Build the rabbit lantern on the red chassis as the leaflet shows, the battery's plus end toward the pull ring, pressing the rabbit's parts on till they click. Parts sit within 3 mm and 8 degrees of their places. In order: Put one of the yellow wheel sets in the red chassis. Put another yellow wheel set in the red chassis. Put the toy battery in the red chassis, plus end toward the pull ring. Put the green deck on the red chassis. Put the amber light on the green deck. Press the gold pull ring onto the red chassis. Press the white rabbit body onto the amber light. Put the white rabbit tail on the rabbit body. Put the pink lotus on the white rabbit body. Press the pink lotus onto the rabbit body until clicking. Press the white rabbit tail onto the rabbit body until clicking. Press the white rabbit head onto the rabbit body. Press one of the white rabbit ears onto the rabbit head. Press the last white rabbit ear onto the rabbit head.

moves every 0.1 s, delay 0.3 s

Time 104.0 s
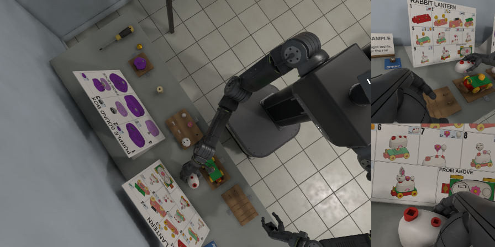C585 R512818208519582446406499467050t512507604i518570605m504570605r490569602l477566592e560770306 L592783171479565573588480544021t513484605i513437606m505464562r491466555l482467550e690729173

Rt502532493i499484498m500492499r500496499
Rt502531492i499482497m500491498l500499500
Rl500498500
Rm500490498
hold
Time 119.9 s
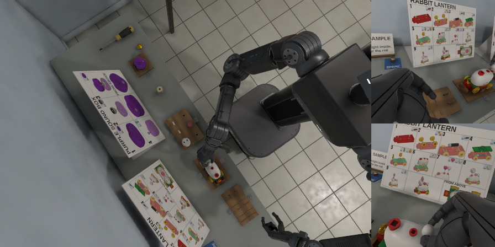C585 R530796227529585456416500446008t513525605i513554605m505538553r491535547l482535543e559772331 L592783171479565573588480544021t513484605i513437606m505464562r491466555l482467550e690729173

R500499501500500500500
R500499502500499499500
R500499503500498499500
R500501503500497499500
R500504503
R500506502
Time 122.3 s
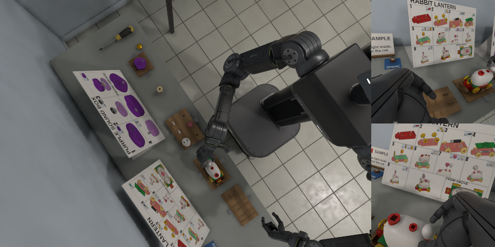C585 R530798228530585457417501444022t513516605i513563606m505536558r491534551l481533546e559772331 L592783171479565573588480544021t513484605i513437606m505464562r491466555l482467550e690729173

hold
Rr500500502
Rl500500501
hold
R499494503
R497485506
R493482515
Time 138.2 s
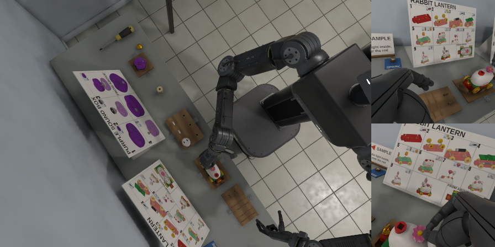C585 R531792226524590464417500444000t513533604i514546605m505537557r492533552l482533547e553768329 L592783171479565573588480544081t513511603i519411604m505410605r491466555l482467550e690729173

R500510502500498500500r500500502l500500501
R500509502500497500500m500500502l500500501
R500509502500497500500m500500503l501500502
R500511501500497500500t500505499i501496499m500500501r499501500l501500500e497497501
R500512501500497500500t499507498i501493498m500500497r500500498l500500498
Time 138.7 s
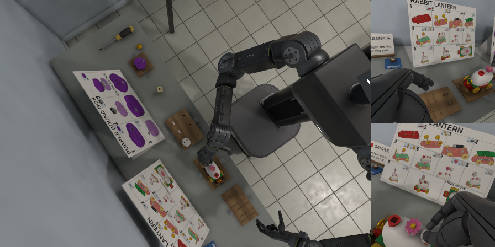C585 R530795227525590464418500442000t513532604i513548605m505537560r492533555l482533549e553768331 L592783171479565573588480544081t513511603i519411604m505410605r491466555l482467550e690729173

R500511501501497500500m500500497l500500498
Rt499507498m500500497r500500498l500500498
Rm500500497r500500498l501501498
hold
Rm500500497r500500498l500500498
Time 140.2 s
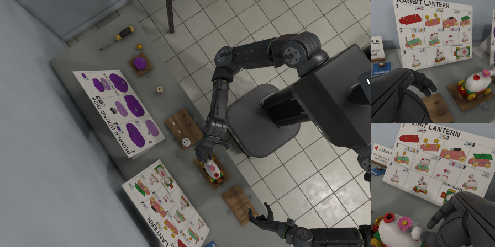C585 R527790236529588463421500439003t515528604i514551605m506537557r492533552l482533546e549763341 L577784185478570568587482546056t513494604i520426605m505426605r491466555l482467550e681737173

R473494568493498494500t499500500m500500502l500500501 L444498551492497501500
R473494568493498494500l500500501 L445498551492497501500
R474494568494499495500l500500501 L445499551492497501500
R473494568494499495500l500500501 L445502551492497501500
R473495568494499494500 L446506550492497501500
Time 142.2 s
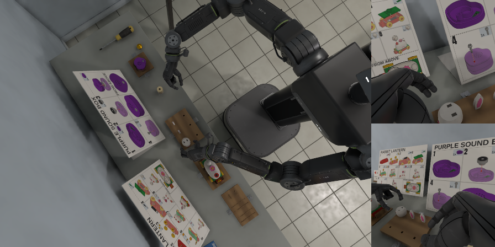C585 R496783313549567444426499433005t513527604i513552605m506536562r492533555l482533550e555733384 L508806247471586541582500557054t513494604i520427605m505427605r491466555l482467550e612764217

hold
R503499499 L502499499
R503499498 L502499498
R503499498
hold
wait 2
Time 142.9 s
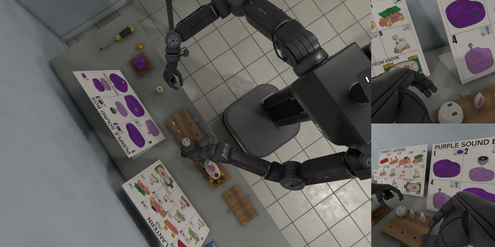C585 R496784313550567444426499433005t513527604i513552605m506536562r492533555l482533550e555733384 L508806247472587541582500557054t513494604i520427605m505427605r491466555l482467550e612764217

L500506502e495497501
L498513505e491494502
L496519508e487491504
L495520509e485490506
L495519509e486491508
L496516508e487493510
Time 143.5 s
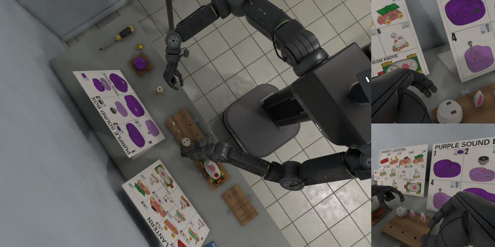C585 R497784313550567444426499433005t513527604i513552605m506536562r492533555l482533550e555733384 L507810248472587541582500557054t513494604i520427605m505427605r491466555l482467550e610762217

L498510505
hold
L501501500
hold
hold
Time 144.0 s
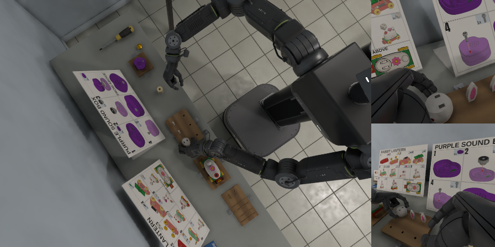C585 R496784313550567444426499433005t513527604i513552605m506536562r492533555l482533550e555733384 L505816251472587541582500557054t513494604i520427605m505427605r491466555l482467550e606760220

Lt500496500i500504500m500503500
Lt500494500i500506500m500505500
hold
Lt500495500i500505500m500505500
Lt500496500i500505500m500505500
Lt500496500i500505500m500505500
Lt500496500i500505500m500505500
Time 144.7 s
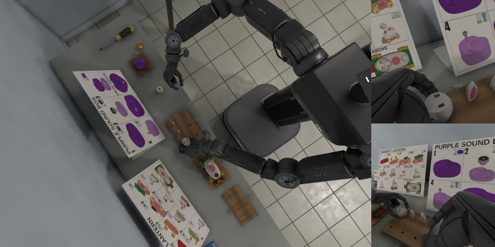C585 R496784313550567444426499433005t513527604i513552605m506536562r492533555l482533550e555733384 L505816251472587541582500557044t513489604i520433605m505432605r491466555l482467550e606760220

Lt500501500i500505500m500505500
Li500499500m500505500
Lt500493499i500502499m500502499
Lt501477495i499509498m500507497r500500498l500500499
Lt502470492i498514497m500511496l500500498
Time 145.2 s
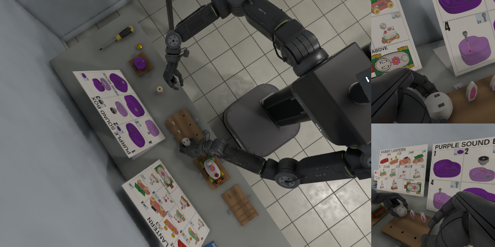C585 R496784313550567444426499433005t513527604i513552605m506536562r492533555l482533550e555733384 L505816251472587541582500557036t513487604i520439605m505439605r491466555l482467550e606760220

Lt502473492r500500497
Lt502473492i498514497m499513496l501500498
Lr500500498l501499498
Lt502472491i499515496r500500498
Lr500500498l500500498
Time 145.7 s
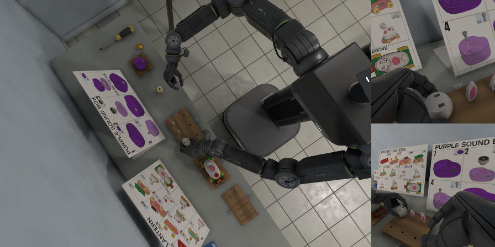C585 R497784313550567444426499433005t513527604i513552605m506536562r492533555l482533550e555733384 L505816251472587541582500557032t513484604i520439605m505439605r491466553l482467548e606760220

Lt502471491m500513496r500500498l500500498
Lt503470490i498516496m500514495r500500498
R504499496501500499500t500494500i500506500 L501494500t503469490r500499498l500499498
R509499488502500498500t500491500i500509500 L501484500t503468489r500499498e496493489
R516498478503500497500 L501472499t503467488i498516495m500515494e494486480
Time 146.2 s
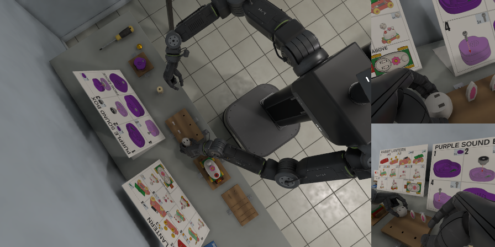C585 R497784313550567444426499433005t513527604i513552605m506536562r492533555l482533550e555733384 L505816251472587541582500557032t513484604i520440605m504440605r491466550l482466545e606760220

R523498467504500496500 L503463498t503465487i498517495m500516494r500499499l500499499e493481473
R529498459506500494500 L505454496t504463485i497519494m500517493r500499499e495480471
R532498453507500493500 L508445494500501499500e497480469
R532498453507500493500 L510436491r500499499e499480468
R531498454506500493500 L512431489e500478469
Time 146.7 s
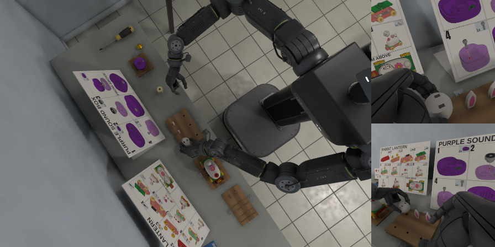C585 R501784305552567447426505433018t513518604i513561605m506536562r492533555l482533550e554731384 L505807250471587541582500557031t512484604i521440605m505440605r492465548l482465543e605755212

R527498461505500494500 L516431484e504478467
R522498469504500496500 L523435476500501500500e510478463
R515499479 L532446467e521482458
R509499488501500499500 L540461458500502500500e533486454
L546477451e544490454
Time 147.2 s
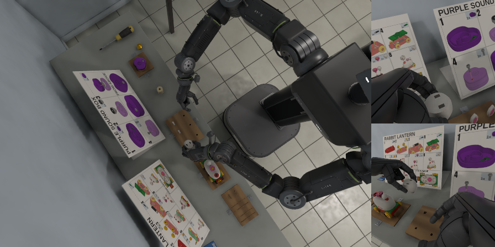C585 R513783288559566453427518434018t513518604i513561605m506536562r492533555l482533550e549731380 L509782246472587541582500557031t513483604i519440605m505440605r492464547l482465543e606747199

R503499498 L549491447e552495457
L549506448e558502465
L546521451500502499500
L540536458
L531548467
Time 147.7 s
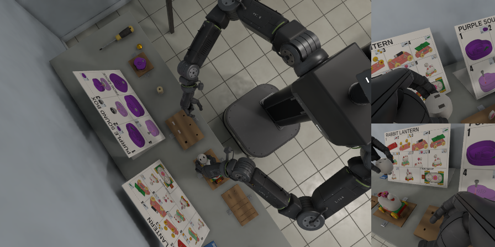C585 R516783284560565454427520434018t513518604i513561605m506536562r492533555l482533550e548732379 L526770228472587541583501556031t513483604i519440605m505440605r492464547l482465543e624744181

L522550478500501500500
L514544487
L508531494
L504517497
L502507499
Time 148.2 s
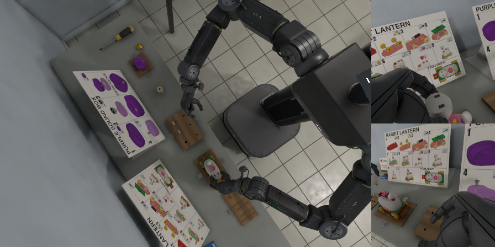C585 R516783284560566454427520434018t513518604i513561605m506536562r492533555l482533550e548732379 L539786214473587542584500554031t513483604i519440605m505440605r492464547l482465543e641749178

hold
hold
hold
hold
hold
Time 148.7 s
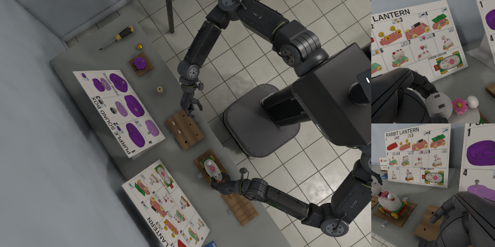C585 R516783284560566454427520434018t513518604i513561605m506536562r492533555l482533550e548732379 L540792213473587542584500554031t513483604i519440605m505440605r492464547l482465543e642750178

hold
L501499500
hold
hold
L501499500502500499500
L500500500504500498500
L500503500504500498500
L501505500
L501505499
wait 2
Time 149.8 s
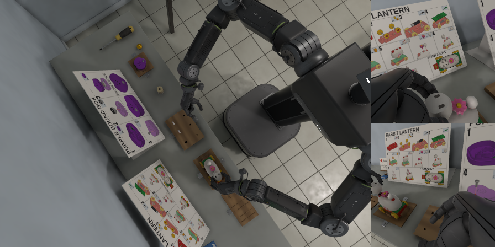C585 R516783284560566454427520434018t513518604i513561605m506536562r492533555l482533550e548732379 L540792213475586545584497554031t513483604i519440605m505440605r492464547l482465543e641750178

hold
L501500500
hold
L501501500t503462484
L501503500
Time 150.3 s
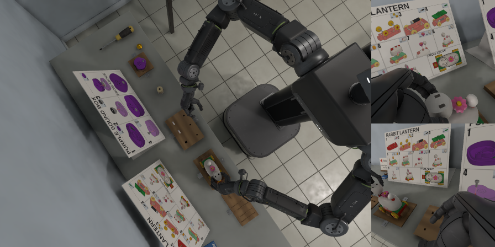C585 R516783284560566454427520434018t513518604i513561605m506536562r492533555l482533550e548732379 L540793213475586545584496554031t513484604i519440605m505440605r492464547l482465543e641750178

L501506500
L501508500
L501509500
L501510500
L501510500
hold
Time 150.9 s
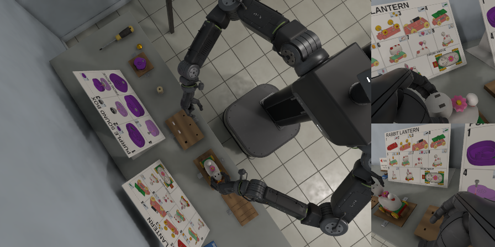C585 R516783284560566454427520434018t513518604i513561605m506536562r492533555l482533550e548732379 L540795213475586545584497554031t513484604i519440605m505440604r492464547l482465543e641751179

hold
hold
L501500501
L501496501e498495497
L501495501e498495497
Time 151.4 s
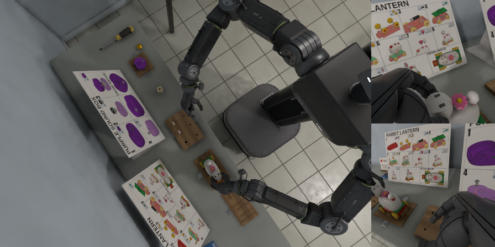C585 R516783284560566454427520434018t513518604i513561605m506536562r492533555l482533550e548732379 L540796213475586545584497554031t514484604i519440605m505440604r492464547l482465543e642751179

hold
L501497500500501500500
hold
hold
hold
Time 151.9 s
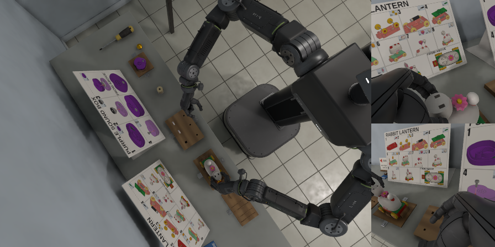C585 R516783284560565454427520434018t513518604i513561605m506536562r492533555l482533550e548732379 L540795213475586545584496554031t513483604i519440605m505440605r492464547l482465543e641750178

L502498500
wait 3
R500500499500497503500 L501500500t501479495i499510498m500509498
R499502497500494506500 L501501500t501500500i500501500m500501500
R497504494500490511500 Lt500501500i500499500m500499500
R496505492500486514500 Lt500501500i500498500m500498500
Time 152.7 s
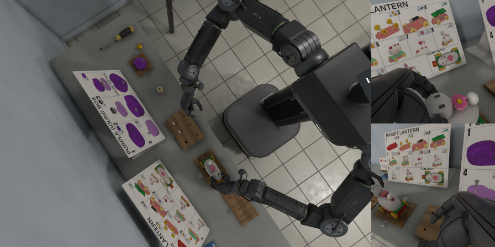C585 R516783284560566454427520434018t513518604i513561605m506536562r492533555l482533550e548732379 L540795213476586545585496553031t512483604i519440605m505440605r492464547l482465543e641750178

R495506491499484517500 Lt500501500i500498500m500498500
R495506491499483518500 L501498499t500502500i500497500m500498500
R495506492499483519500 L503489497t500507500i500492500m500491500r500501503l500501503
R496506491500483519500 L505478495t500508500i500490500m501489500
R496506491500483519500 L508469492t500506500i500494500m501493500r500502506l501502505
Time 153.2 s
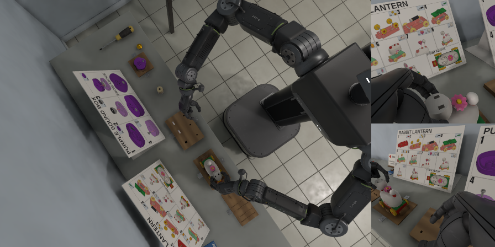C585 R514786281555575463437508423018t513518604i513561605m506536562r492533555l482533550e547738374 L540795213476586545585496553037t512487605i519437605m504437605r492464547l482465543e641750178

R496505492500482519500 L511465490502500499500t500502500r500500503l500500503
R496505492500482518500 L519461484505500498500r500499503
R497505493500482518500 L527458479508501497500r500500502l500500501
R497505492499483518500 L539462472512501495500t500499500l500500501
R497505493499483519500 L548469466514502494500
